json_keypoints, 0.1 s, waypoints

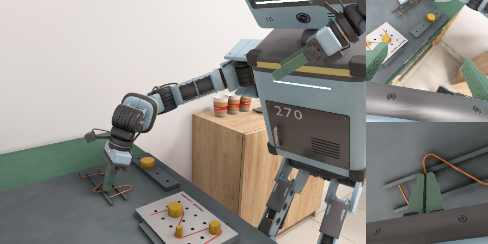R 635 -328 840, 34 -11 -93, -31 -95 0, 1. L 369 42 1188, 23 -76 -61, -94 -34 7, 110. Camera 998 354 1278, -67 -68 -31, -71 70 0
{"right": {"points": [593.7, -314.9, 952.3, 637.8, -317.8, 840.3, 631.2, -338.1, 840.2]}, "left": {"points": [341.0, 132.8, 1261.5, 308.1, 19.7, 1192.5, 429.9, 64.3, 1183.9]}}

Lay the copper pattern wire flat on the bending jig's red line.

{"right": {"points": [594.2, -316.0, 974.6, 637.5, -318.5, 862.3, 631.5, -337.6, 862.2]}, "left": {"points": [340.6, 133.0, 1261.6, 308.1, 19.9, 1192.5, 429.8, 64.8, 1183.9]}}
